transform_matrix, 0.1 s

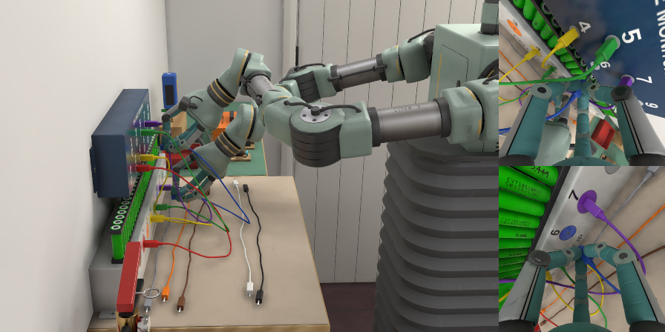R 686 -81 64, 71 6 -70, -70 -6 -71, 7, tips 0 -9 144, 12 5 144, -11 5 144. L 699 -42 202, 72 -6 -69, 69 -5 72, 5, tips 0 6 143, 11 -4 145, -12 -5 145. Base. Camera 549 1194 635, -2 -93 -37, -100 2 0
right matrix: 0.084 -0.699 0.710 0.686 -0.996 -0.061 0.059 -0.081 0.002 -0.712 -0.702 0.064; gripper: 0.007; thumb: 0.000 -0.009 0.144; index: 0.012 0.005 0.144; middle: -0.011 0.005 0.144
left matrix: 0.074 0.692 0.718 0.699 0.997 -0.049 -0.055 -0.042 -0.003 0.720 -0.694 0.202; gripper: 0.005; thumb: 0.000 0.006 0.143; index: 0.011 -0.004 0.145; middle: -0.012 -0.005 0.145
base: 0.000 0.000 0.000

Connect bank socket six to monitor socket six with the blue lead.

right matrix: 0.084 -0.699 0.710 0.686 -0.996 -0.060 0.059 -0.081 0.001 -0.712 -0.702 0.064; gripper: 0.001; thumb: 0.000 -0.008 0.143; index: -0.002 0.003 0.137; middle: 0.002 0.003 0.138
left matrix: 0.073 0.693 0.717 0.699 0.997 -0.049 -0.055 -0.041 -0.003 0.719 -0.695 0.201; gripper: 0.000; thumb: 0.000 0.002 0.141; index: 0.000 0.000 0.139; middle: -0.001 0.000 0.139
